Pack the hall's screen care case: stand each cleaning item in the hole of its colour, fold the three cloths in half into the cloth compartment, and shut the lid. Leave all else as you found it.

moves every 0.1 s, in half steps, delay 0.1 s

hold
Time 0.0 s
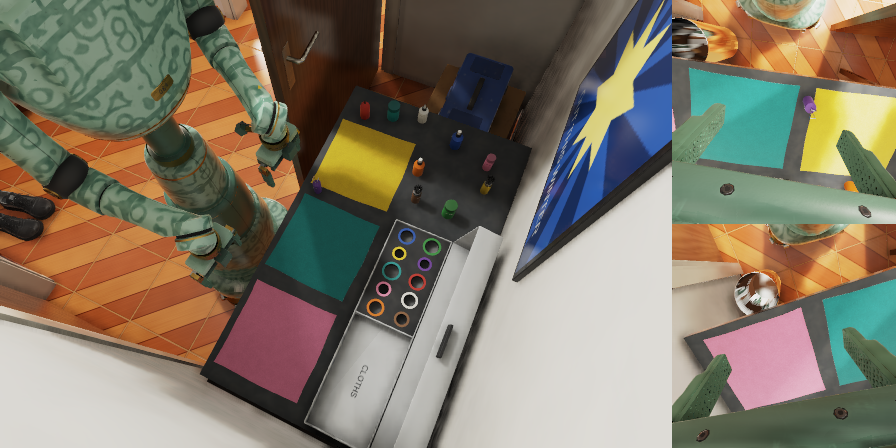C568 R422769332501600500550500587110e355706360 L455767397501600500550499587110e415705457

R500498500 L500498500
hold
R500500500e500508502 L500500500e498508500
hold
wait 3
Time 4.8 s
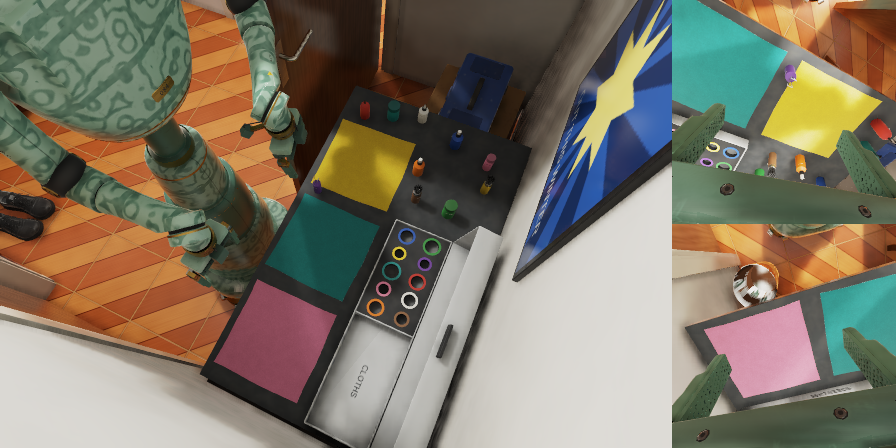C568 R422763332505600498547499588110e353707362 L466760402518598503514494599110e439700470

L515498513503468488500
L515498515501468488500
L515496517501468488500
L511496517501468488500e490504497
L511496519503470488500
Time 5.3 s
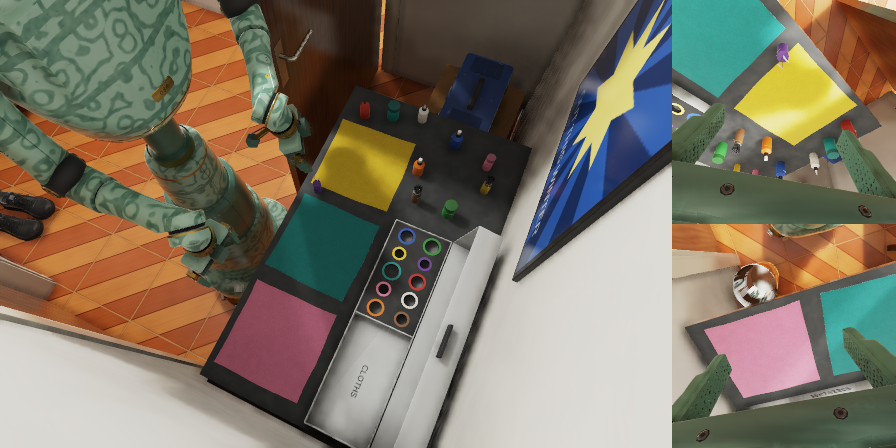C568 R422763332505600498547499588110e353707362 L471760406527596512483493598110e435702469

L509496519503470488500
L507496520501470488500
L505496518501472490500
L505496518503474490500
L505494518503476490500
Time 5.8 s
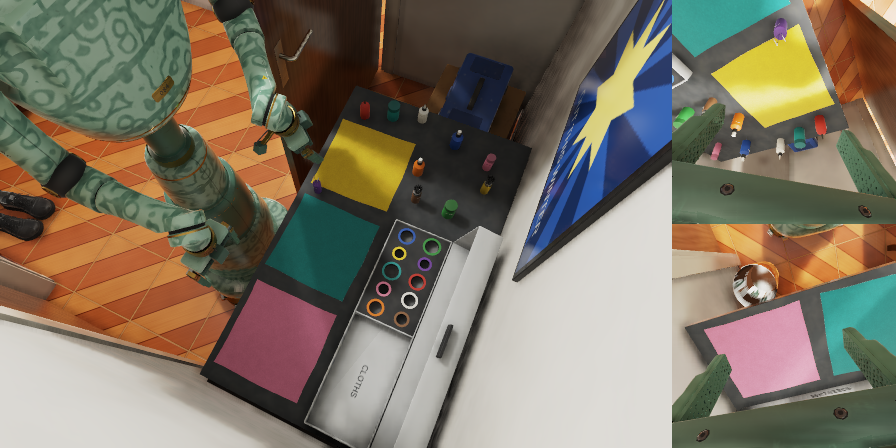C568 R422763332505600498547499588110e353707362 L473759411532592522455495589110e431703467

L503494516501476490500
L501496514502478492500
L499496512502482494500e494502496
L499496510502486494500
L500498508500488494500
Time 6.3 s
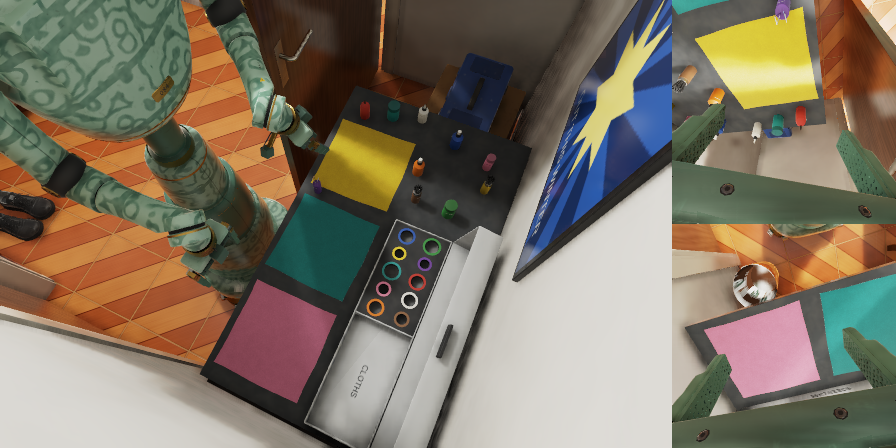C568 R422763332505600498547499588110e353707362 L474758415533589531436498577110e427704465

L500498506500490496500
L500498504502494498500
L498500504502496500500e488502495
L498500502500498500500
hold
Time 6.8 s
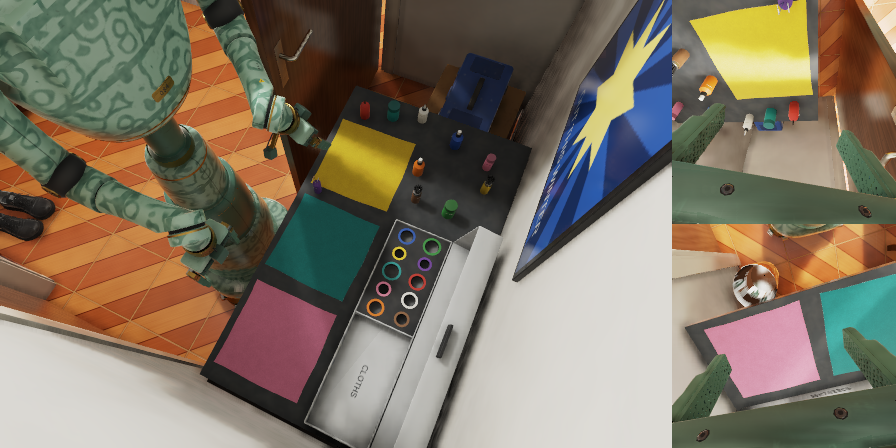C568 R422763332505600498547499588110e353707362 L474757417534588534430499571110e425705464

hold
R502504500500498498500 L500504500500506500500
R502508498500496496500 L500508498500514500500
R502510496498496494500 L500512496500520502500
R502512496498494492500 L500516496498524502500
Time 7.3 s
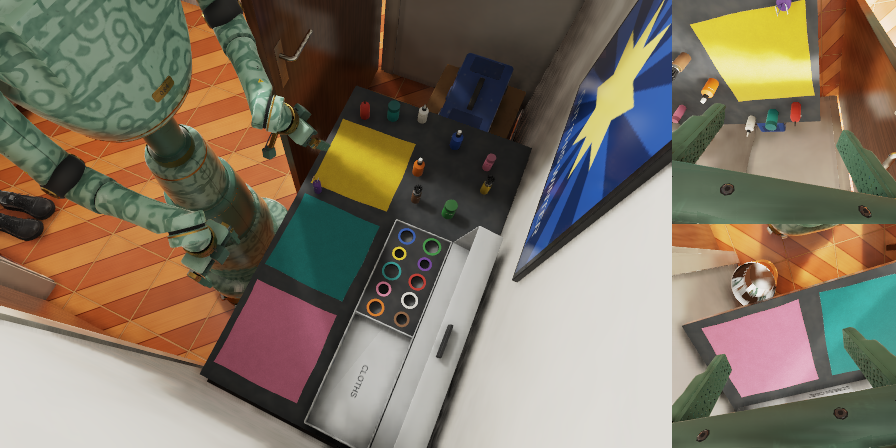C568 R422764332506600498546499589110e352707361 L474758417535588532434499575110e425705466

R504514496498492492500 L500518496498530502500
R506516496497492490500 L500520496500532502500
R504516494497492490500 L500522494500532502500
R500500500500500500500 L500500500500500500500
hold
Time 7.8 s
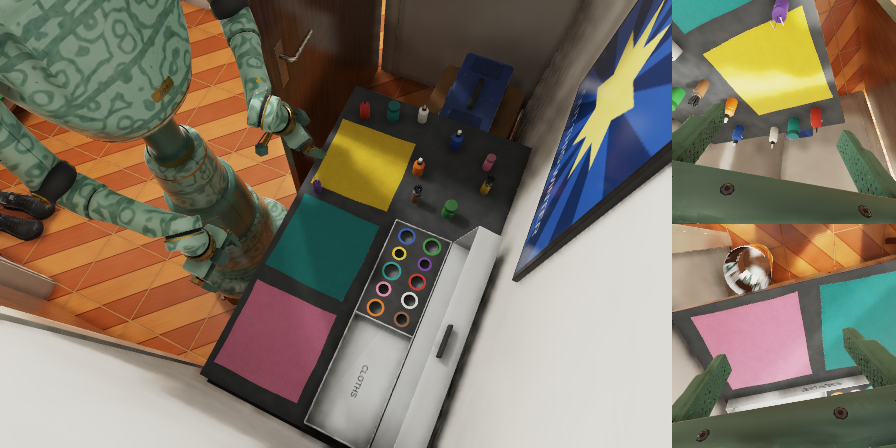C568 R423769330514599497540498592110e348707357 L474762415540588524451498587110e429704471

hold
hold
hold
hold
B502499499
B508495495
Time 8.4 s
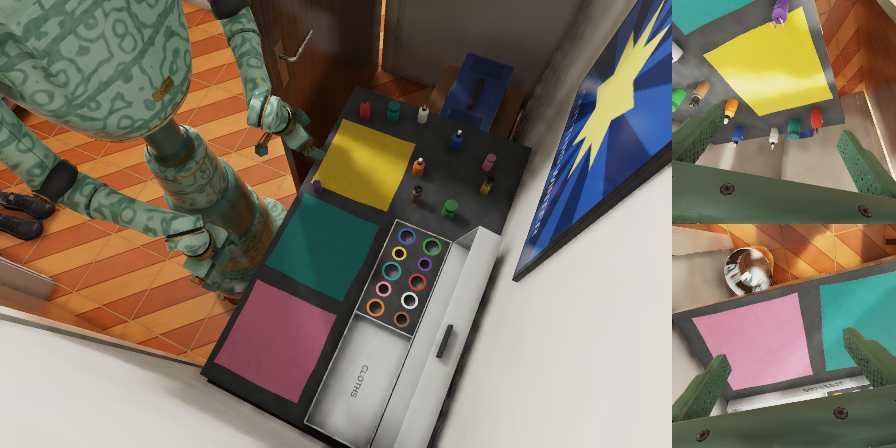C568 R423768330512599497541498591110e349707358 L473762415540589524451498587110e429704470

B515491491
B520488489
B522487488
B520488489
B515490491
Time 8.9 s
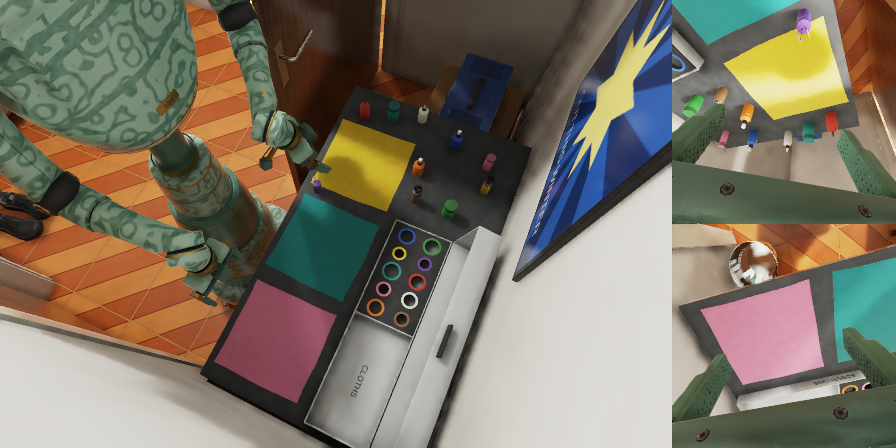C568 R425768320512599496544498590110e352707350 L478763403541589523454498589110e435704460

B508495495
B504499498
B505502497
B510503495
B515504492
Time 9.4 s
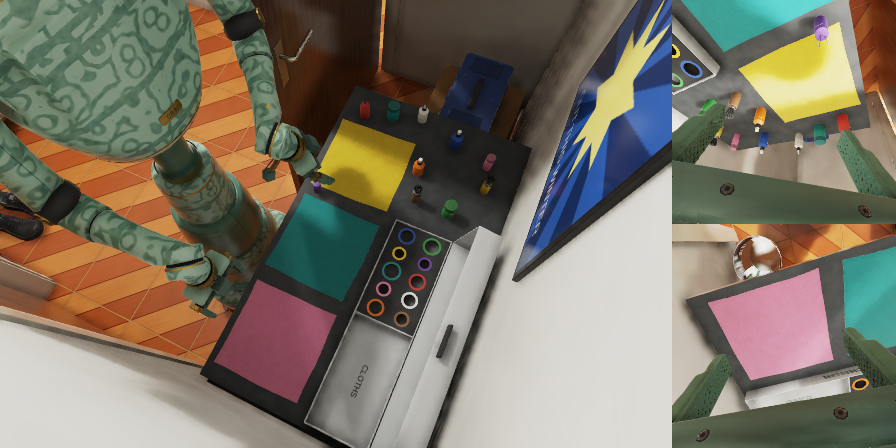C568 R425767315512599496546498589110e353707346 L480762397541588522456499590110e439704454

B519506490
R502500498 B522507488
B525508486
B528508485
B529509485
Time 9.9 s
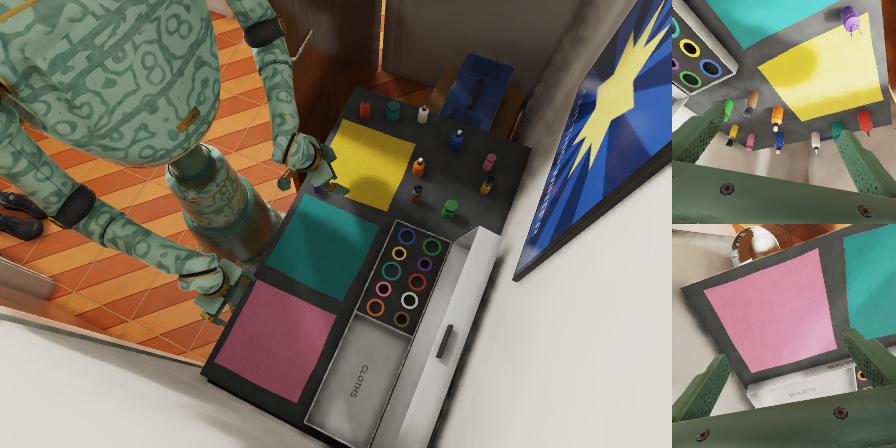C568 R433768309512599496550498587110e362707344 L491762389542589520460498591110e452704448

B529509485
B530508484
B529508485
B526508486
B523507487
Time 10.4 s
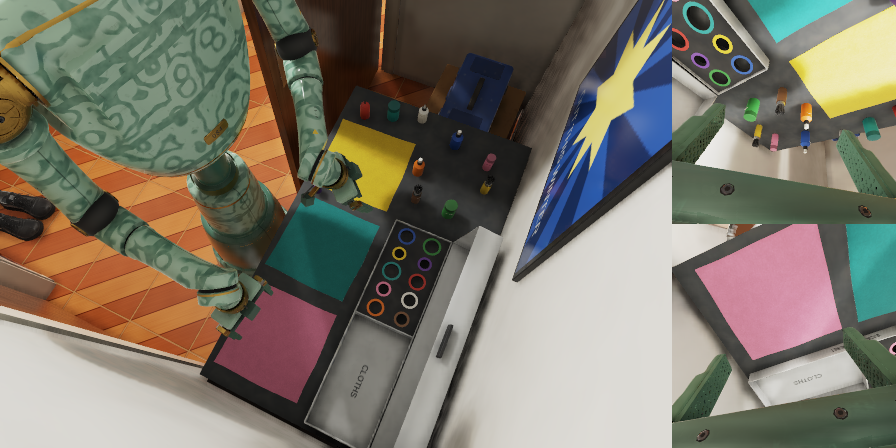C568 R444768300511599495555498583110e376707339 L507763376543589517465498594110e474704437

L498498502 B520506489
B516505492
B511503494
B506502496
hold
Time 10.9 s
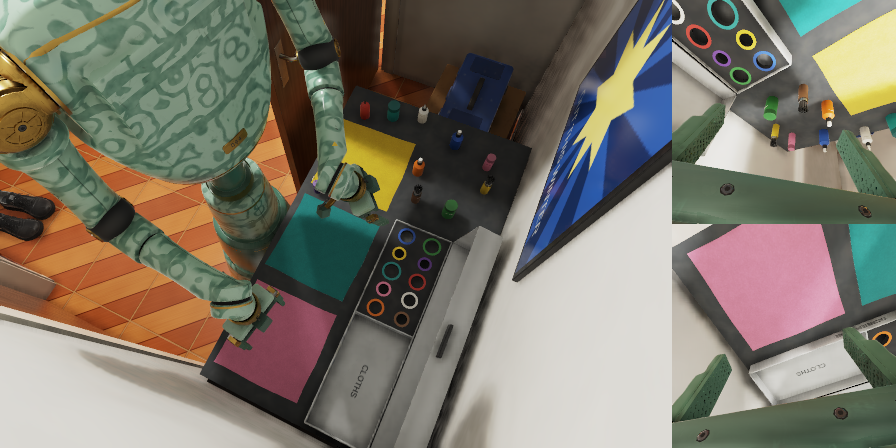C568 R449768296511599495558498581110e381707337 L515763370543589516469498595110e481704432

hold
hold
hold
hold
R500502500 L498504502500506500460
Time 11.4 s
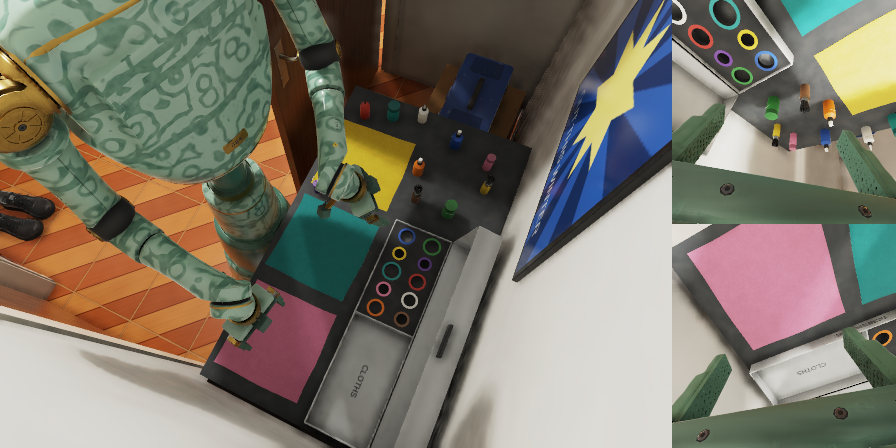C568 R449768296511599494558498581110e382707337 L515762369544589516469498595110e482704432

R500504500498498498500 L494506506500514502460
R500506500498496496500 L491508511500520502460
R500508498498496494500 L489512513502526502474
R502510498496496494500 L489516513502530502500
R504512498496494494500 L487518513500534504500
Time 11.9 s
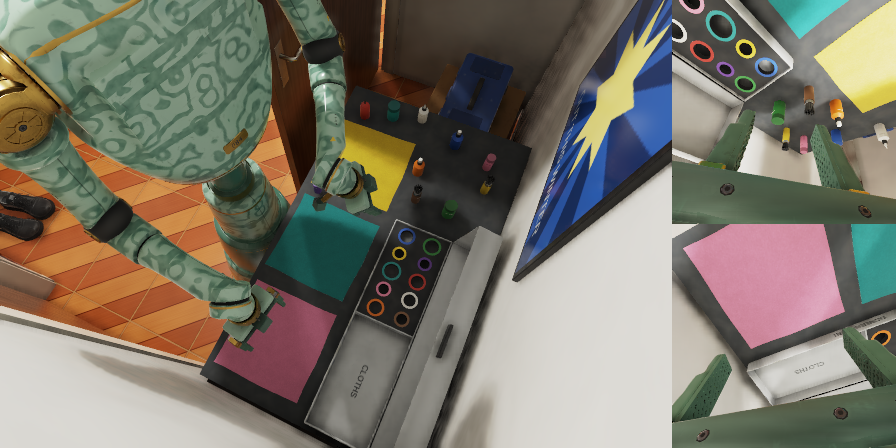C568 R449769296514599493556498583110e380707337 L513764371545589510483497599053e484704437

R504512498498494494500 L487516513500534504500e530488536
R502510498498494494500 L487516515502534504500e530486532
R502510498496494492500 L485516515502534504500e526486530
R502512498496494492500 L485518513500534504500
R502512498496494494500 L485516513500534504500
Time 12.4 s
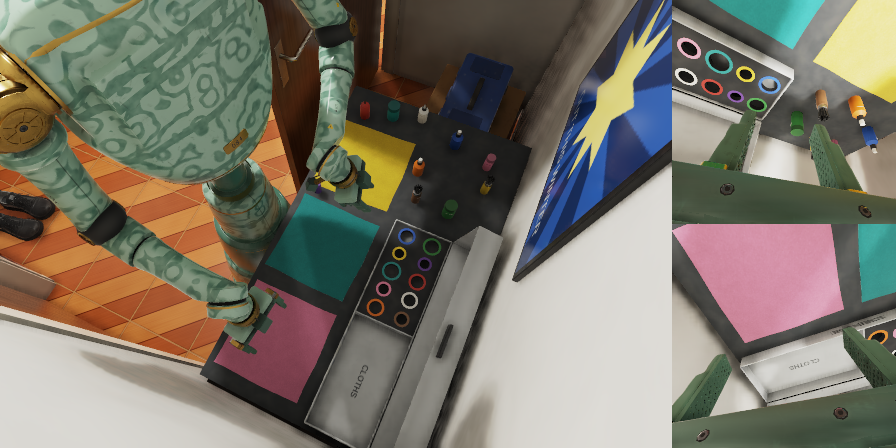C568 R450772295520598491551497586110e377707335 L509769375543590497516495599053e491701446

R502512498496496494500 L485516515500534502500
R502512498498496494500 L487516513500534502500
R502510498498494492500 L487516513502534504500
R502510498496494492500 L485516515502534504500
R502512498496494494500 L483518515500534504500e525482516
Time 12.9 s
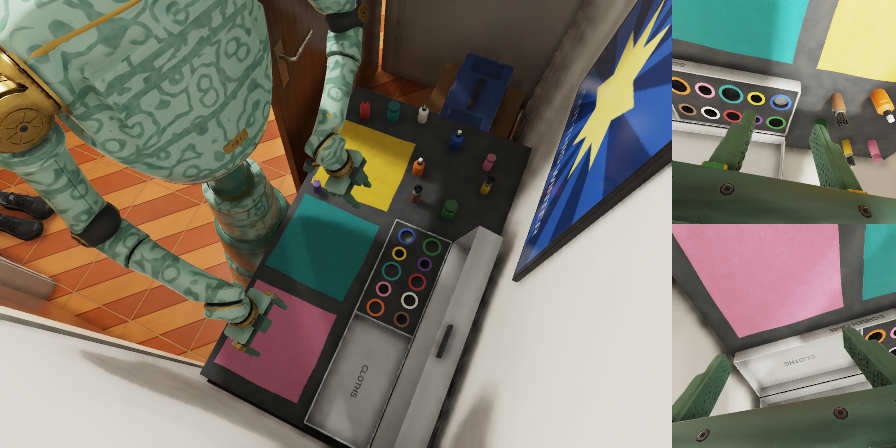C568 R451776294526596489547497588110e375706334 L505774378538591485548495588053e497697453

R502510498496494494500 L483518515500534504500
R502510498498494494500 L487516515502534504500
R502512498498496494500 L485516515502534504500
R504510498496496492500 L483516515500534504500
R502510498496494492500 L483516515500534502500
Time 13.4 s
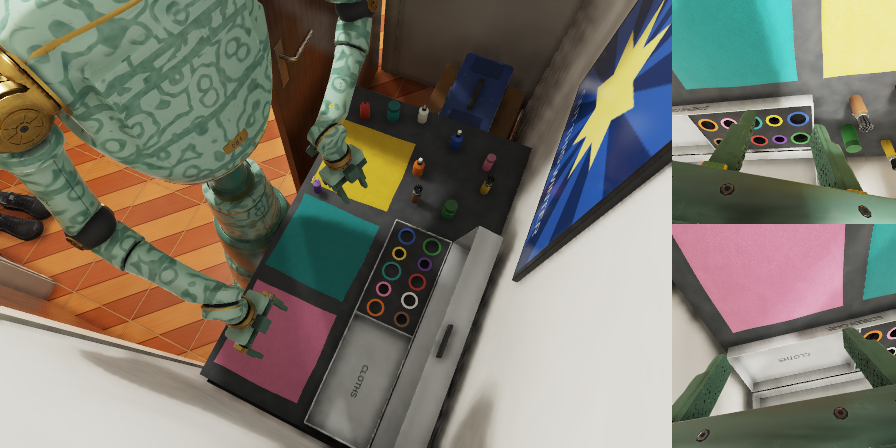C568 R452780293533593487542498591110e372706333 L500780383527593474576496565053e503692457

R502512498498494494500 L483516515502534502500
R502512498498494494500 L485516517502534504500
R502510498496494494500 L483516515500534504500
R502510498496496494500 L483516515500534504500e520486497
R502512498498496492500 L485516517502532504500
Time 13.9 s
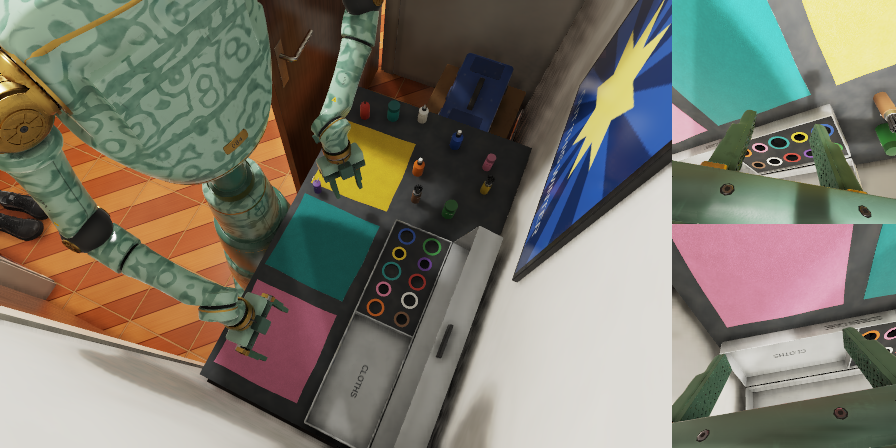C568 R453783293539591485537499593110e371706331 L495785387515594468593497536053e507688458

R502510498498494494500 L485514515502530504500
R502508498496496496500 L485512513502528502500
R502506500498496496500 L489510511500522502500
R502506502498496496500 L491508511500518502500
R500504500498498496500 L493506508500514502500
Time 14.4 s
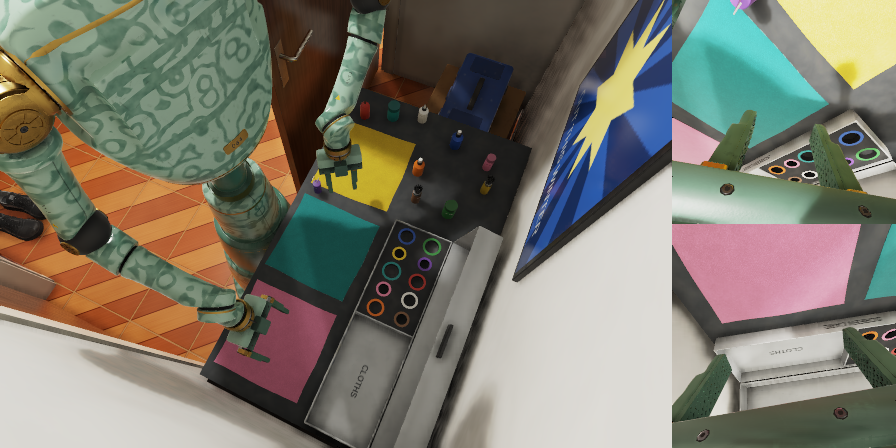C568 R453785292544589485533500594110e371705330 L492788390505594467599499513053e510687457

R500502500 L496504504500510502500
L498502502
hold
hold
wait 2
Re496508500 Le506504500
